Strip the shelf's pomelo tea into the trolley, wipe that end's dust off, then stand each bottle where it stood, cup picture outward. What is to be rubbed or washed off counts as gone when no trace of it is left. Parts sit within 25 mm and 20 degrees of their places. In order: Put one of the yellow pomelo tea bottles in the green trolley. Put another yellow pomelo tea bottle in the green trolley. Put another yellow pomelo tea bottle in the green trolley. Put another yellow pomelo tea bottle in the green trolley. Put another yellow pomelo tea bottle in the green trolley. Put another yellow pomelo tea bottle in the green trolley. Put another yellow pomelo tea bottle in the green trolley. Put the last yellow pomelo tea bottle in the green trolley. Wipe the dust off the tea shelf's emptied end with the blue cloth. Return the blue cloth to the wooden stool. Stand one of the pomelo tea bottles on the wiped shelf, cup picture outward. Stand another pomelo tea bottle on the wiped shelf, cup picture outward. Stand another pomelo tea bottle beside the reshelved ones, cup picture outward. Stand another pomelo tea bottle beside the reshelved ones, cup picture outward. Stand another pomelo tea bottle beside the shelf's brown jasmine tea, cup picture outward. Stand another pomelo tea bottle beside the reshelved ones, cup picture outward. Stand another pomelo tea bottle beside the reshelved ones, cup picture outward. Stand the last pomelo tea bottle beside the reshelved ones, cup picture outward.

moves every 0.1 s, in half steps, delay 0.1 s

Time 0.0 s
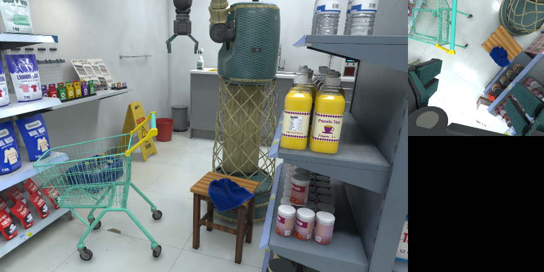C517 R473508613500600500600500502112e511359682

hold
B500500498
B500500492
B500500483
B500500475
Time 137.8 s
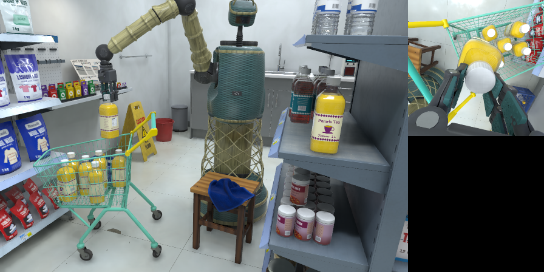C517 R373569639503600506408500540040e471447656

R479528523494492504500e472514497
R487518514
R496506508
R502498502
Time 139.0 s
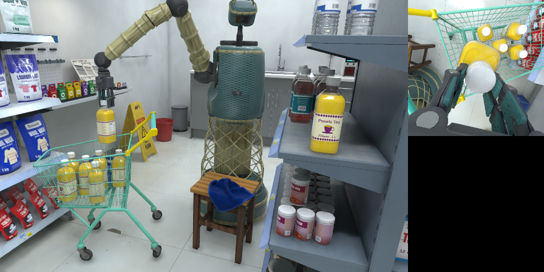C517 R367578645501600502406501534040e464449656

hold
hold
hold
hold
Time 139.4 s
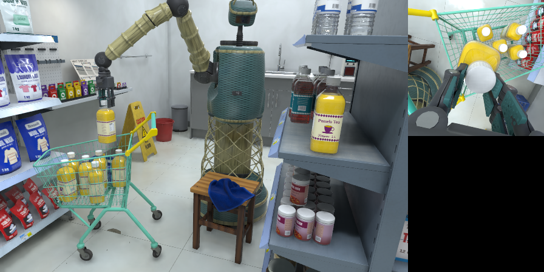C517 R368578645501600502406500534040e464449656

R502500502
R504512504
R506536506
R506556508
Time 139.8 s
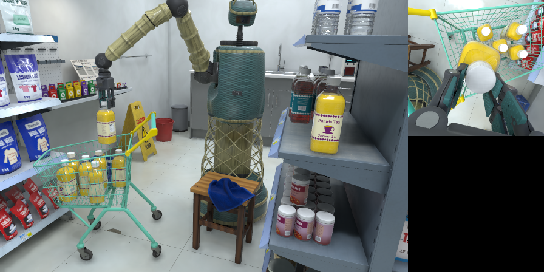C517 R368581645500600502406500535040e462451655

R504576506
R504588504e450538490
R504594502e444544490
R504594500e442546492
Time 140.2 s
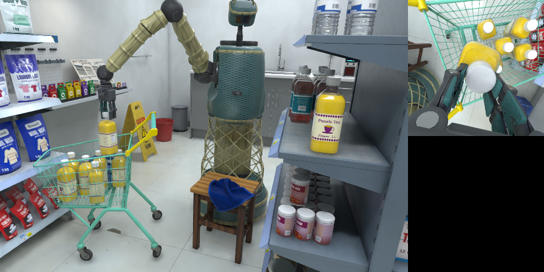C517 R368597647500600502406500535040e456457652

R502594500e440548494
R502594500e440552496
R502594500e440554498
R504594500e442558498
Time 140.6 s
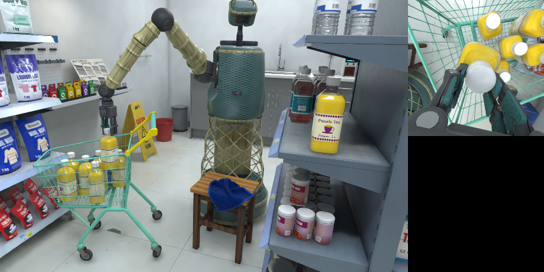C517 R368623647501600502406500535040e441473648

R504592500e442560500
R502590500e442562502
R502580500e448558504
R502568500e456550506
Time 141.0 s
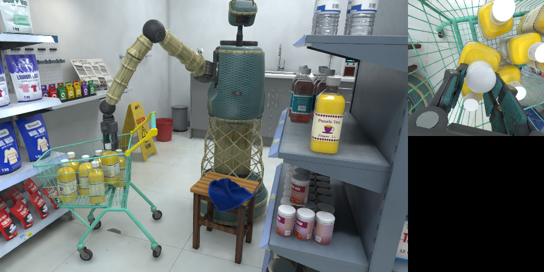C517 R368646647501600502406500535040e431487646

R502548500e464538509
R504530500e474526507
R502516500e482516507
R502510500e486512505
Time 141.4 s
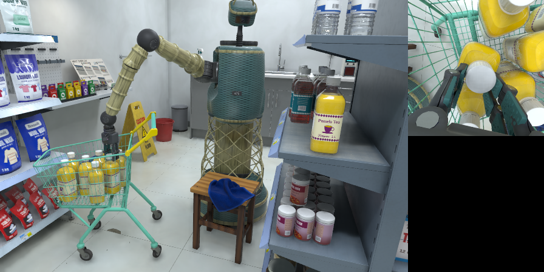C517 R368658647501600502406500534040e426495646

Re490506506
R502500502e494504504
Re496506502
Re496506500
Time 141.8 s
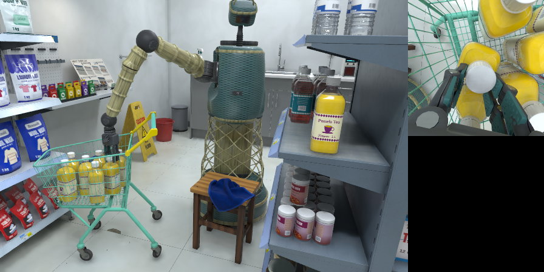C517 R368658647500600501406500534040e425494647

Re496506500
Re498508498
R500500500500500500526
hold
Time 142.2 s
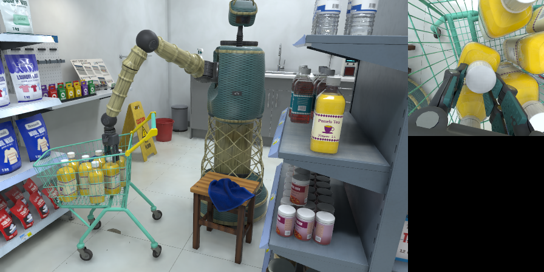C517 R368658647500600501406500534040e425494647

R500500500502500498500
hold
R502498500
hold
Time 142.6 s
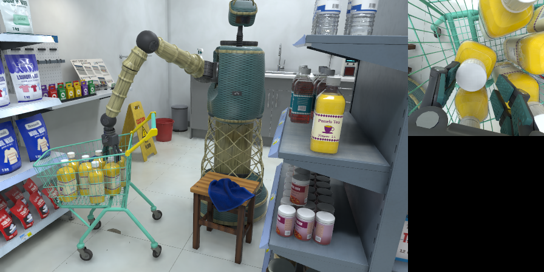C517 R368659647501600502406500534066e426495646

hold
R502490500
R502474500
R500448500
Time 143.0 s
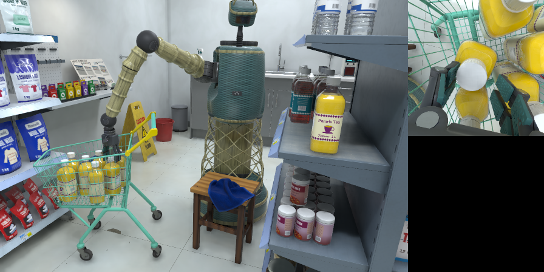C517 R368658647501600502406501534066e426495646

R502426500
R508408494500502500500
R516400489502504500500e560432496
R533404475502510500500e579440485
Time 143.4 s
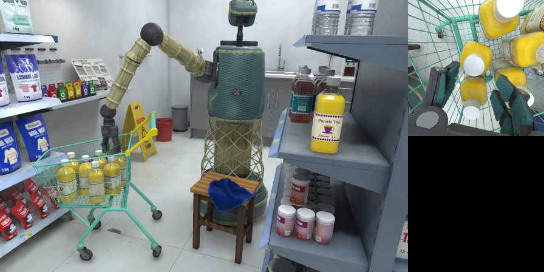C517 R369641646501600501406500535066e437480646

R552416462504514498500e597454472
R566426451504518498500
R572432447504520498500
R576436447506520496500
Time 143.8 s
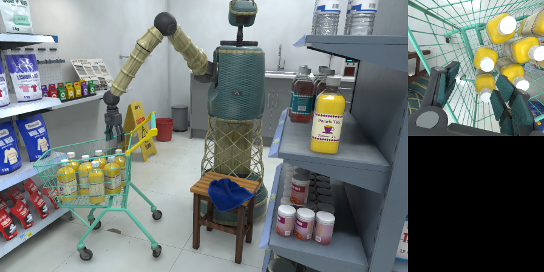C517 R381623637502600503411500546066e459471640

R576438447506520496500
R574438445506520496500
R574438445506522494500e599486488
R574440447506522494500
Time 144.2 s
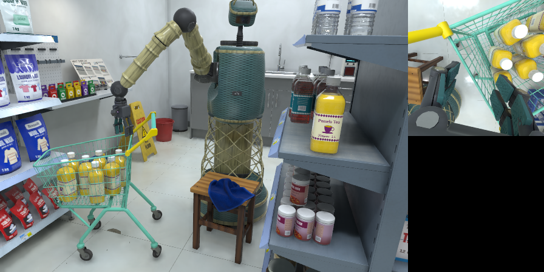C517 R395611627504600506418500557066e478468636

R574440447506522494500
R576440445506522492500
R576440445506522492500
R576440445506522492500
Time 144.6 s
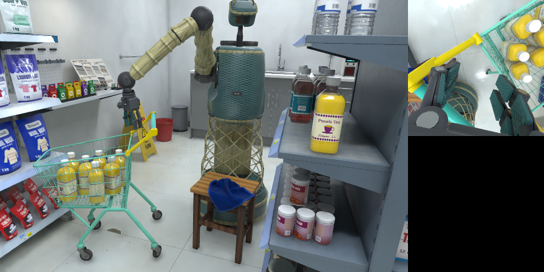C517 R414596614510599510431500572066e502466635

R576440445506522490500
R578442443508524488500
R576444443509524486500
R578446443509524486500e517474521
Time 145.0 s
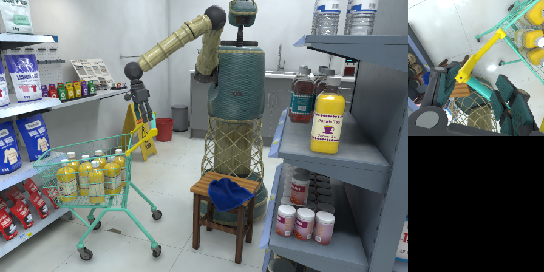C517 R428584603517598512442500582066e513465636

R580446445507524484500e499460528
R578444445507526482500e497468524
R580446443507528480500e483464525
R582450441507528478500e481468523
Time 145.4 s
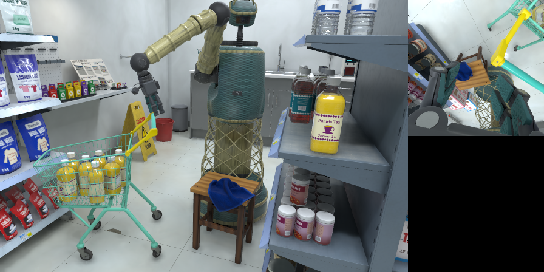C517 R448571590531594513461500592066e516458642

R580450443507528476500e489482514
R580454445505528474500
R580458445503528472500
R576462449503528470500
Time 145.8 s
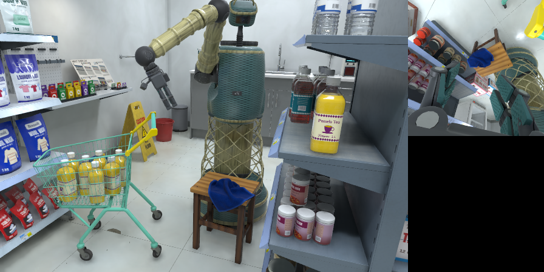C517 R463562579546588510479500598066e516455644

R574464449503526470500
R574464443501526470500e467480515
R578464439499528470500e453470522
R577462437495528472500e467478517
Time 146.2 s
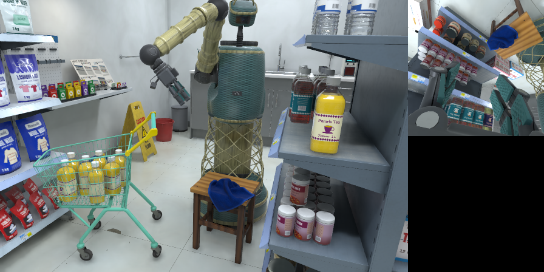C517 R482553566566575500501499600066e511451647

R579462431495526472500
R583464427495526472500
R579464427493526474500
R577464427491526476500
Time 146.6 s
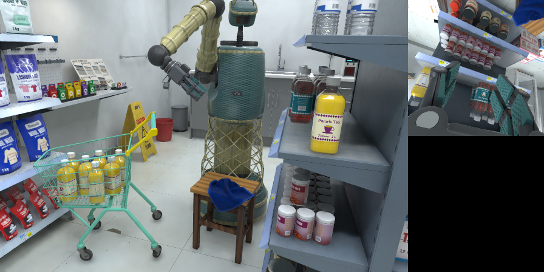C517 R498546553577562486518499598066e510450648

R577464425491526476500
R577466423491524476500
R575468423491522478500
R573468423489522480500
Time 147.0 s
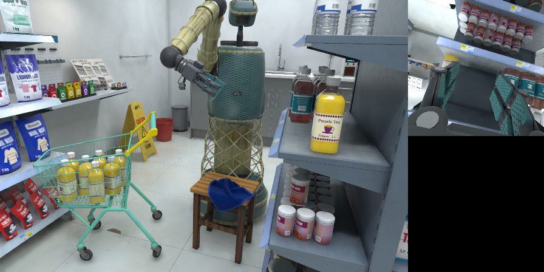C517 R514539537583547469535500594066e512451648

R575468421489522480500
R575468421489522480500e506512490
R571470421489522482500e482508491
R569470419489522484500e482512487
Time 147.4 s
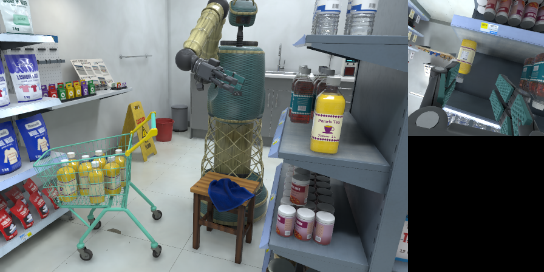C517 R531532520583532454549500587066e515453646

R569468419489520484500
R573472419489520486500
R575474421489520486500
R581478429488516488500e501532474
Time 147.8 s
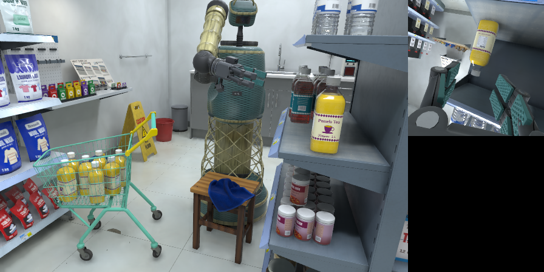C517 R547526502578519441561500580066e516458642

R586484439492510492500e501534474
R592492450496506496500e509536476
R600498460e513538476
R591498468e513536478
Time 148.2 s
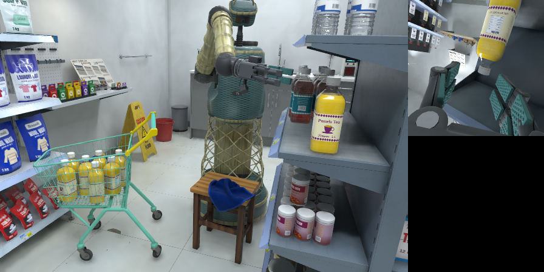C517 R566523489575511434566500575066e518466636

R573498473e505534480
R551498480498502500500e501526486
R531498487
R514498495
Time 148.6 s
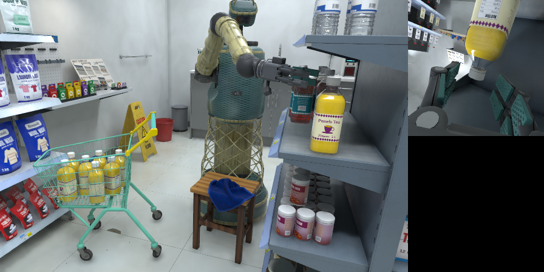C517 R583522482574511434567500574066e520474632

hold
hold
hold
hold
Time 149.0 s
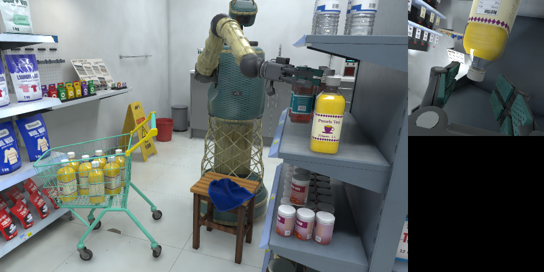C517 R585522482574510433567500574066e521474631

hold
hold
R498502500
hold
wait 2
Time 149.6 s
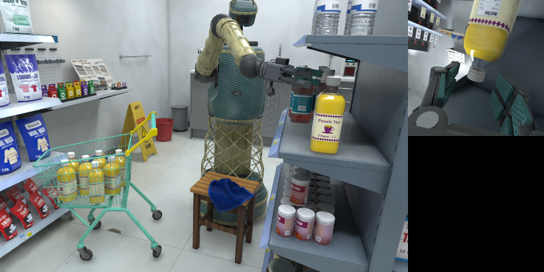C517 R584523482574510433567500574066e521474631

R506500496
R516502489
R529506477
R537504469
R541502466
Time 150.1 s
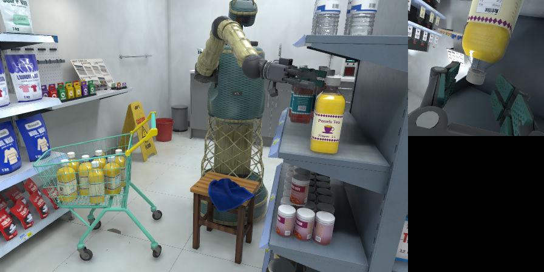C517 R588523479574511433567500574066e523478629

R539500468e515554479
R527500475e501542482
R515498485e496528488
R506496492
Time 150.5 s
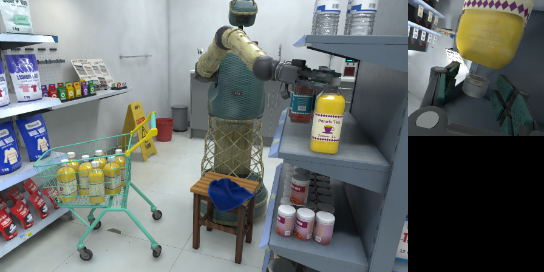C517 R596524472574511434567500574066e526491624

hold
hold
hold
R500498502500500500460
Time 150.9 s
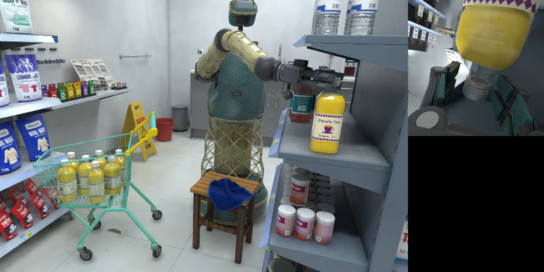C517 R596524471574510433567500574066e526491624

R500500500500500500460
R500500500500500500460
hold
hold
